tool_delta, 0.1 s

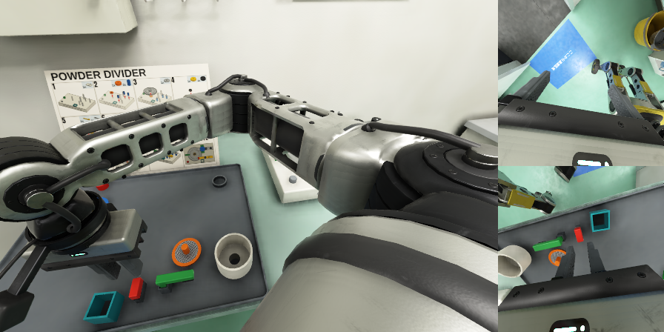R -201 334 124, 0 100 0, -99 0 -15, 24. L -428 222 -287, 0 100 0, 68 0 73, 110. Base. Head -47 42. Camera 420, 0 67 74, 100 0 0

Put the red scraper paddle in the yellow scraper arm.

R501503514500501500500 L500500500 B500500500
